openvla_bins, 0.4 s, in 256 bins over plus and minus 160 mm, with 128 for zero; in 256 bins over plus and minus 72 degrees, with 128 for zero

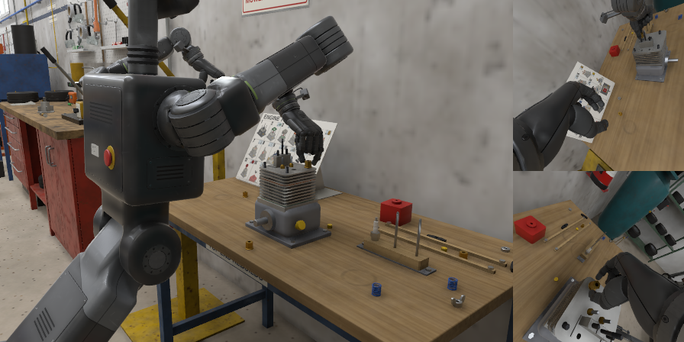R 142 -32 1187, 1 97 25, 70 17 -69, 13, tips 16 27 124, 15 67 125, 7 44 70, -10 40 62, -22 40 56. L -145 -239 1446, 1 97 24, -100 -1 8, 26, tips 15 -26 124, 24 -67 126, 7 -68 125, -10 -41 66, -21 -40 59. Base. Camera 1233, -1 -97 -24

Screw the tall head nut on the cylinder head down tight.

128 128 128 127 50 108 35 128 128 128 129 127 129 127 128 130 128 128 130 128 128 129 128 128 128 128 128 128 70 128 128 128 128 128 128 128 128 128 128 128 128 128 128 128 128 128 128
